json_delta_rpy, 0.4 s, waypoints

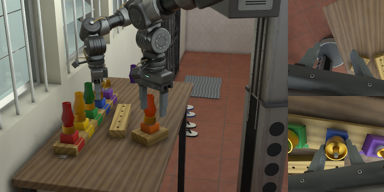R 563 -143 885, 0 0 -100, 2 -100 0, 43. L 409 369 1031, 0 0 -100, 60 -80 0, 67. Base. Camera 579 1465 1511, -12 -92 -37, -99 13 -1

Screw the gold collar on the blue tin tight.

{"right": {"position": {"x": -0.7, "y": -0.4, "z": 0.5}, "rotation": {"roll": 0.0, "pitch": -0.1, "yaw": 37.8}, "grip": 0.50}, "left": {"position": {"x": -0.1, "y": -0.1, "z": 0.1}}}
